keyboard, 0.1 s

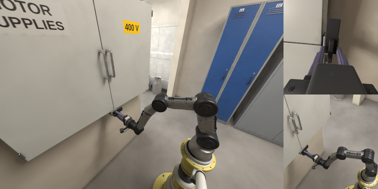R -205 539 594, -77 -1 63, 0 100 1, 31. Camera 1431, 0 51 86, 100 0 0

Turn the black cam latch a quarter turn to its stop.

> x31
